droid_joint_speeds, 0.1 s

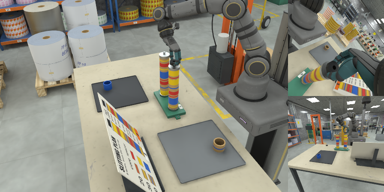R joints 40 21 -3 86 26 100 -137, 361 -188 1076, 0 0 -100, -4 100 0, 33, tips 13 15 104, 18 60 105, 3 61 105. Torso joints 570. Base. Camera 824 749 1646, -25 -77 -59, -94 35 -5

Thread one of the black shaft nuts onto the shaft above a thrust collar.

[0.06, -0.50, -0.21, 0.68, 0.52, -0.79, 1.02, 0.77, 0.000, 0.000, 0.000, 0.000, 0.000, 0.000, 0.000, 0.000, 0.000, 0.000, 0.000, 0.000, 0.00]
